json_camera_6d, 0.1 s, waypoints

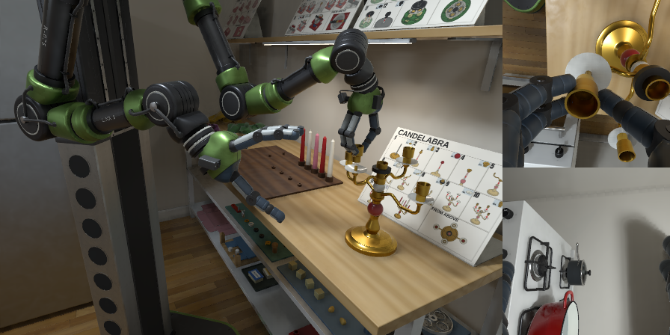R 52 13 508, 90 28 -34, 13 -91 -40, 126, tips 0 -75 146, 12 74 147, -12 74 147. L 269 -51 797, -4 94 33, 90 -11 42, 18, tips 0 17 143, 12 -17 145, -12 -19 145. Base. Camera 535, 0 -93 -36
{"right": {"position": [0.052, 0.013, 0.508], "rotation": [0.423, -0.320, 0.848, 0.127, -0.906, -0.405], "gripper": 0.126, "thumb": [0.000, -0.075, 0.146], "index": [0.012, 0.074, 0.147], "middle": [-0.012, 0.074, 0.147]}, "left": {"position": [0.269, -0.051, 0.797], "rotation": [-0.433, -0.315, 0.844, 0.900, -0.109, 0.421], "gripper": 0.018, "thumb": [0.000, 0.017, 0.143], "index": [0.012, -0.017, 0.145], "middle": [-0.012, -0.019, 0.145]}, "base": [0.000, 0.000, 0.000]}

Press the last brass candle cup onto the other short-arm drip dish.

{"right": {"position": [0.052, 0.014, 0.508], "rotation": [0.423, -0.320, 0.848, 0.127, -0.906, -0.405], "gripper": 0.126, "thumb": [0.000, -0.075, 0.146], "index": [0.012, 0.074, 0.147], "middle": [-0.012, 0.074, 0.147]}, "left": {"position": [0.269, -0.050, 0.798], "rotation": [-0.433, -0.316, 0.844, 0.900, -0.109, 0.421], "gripper": 0.003, "thumb": [0.000, 0.000, 0.137], "index": [0.012, -0.002, 0.139], "middle": [-0.012, 0.000, 0.137]}, "base": [0.000, 0.000, 0.000]}
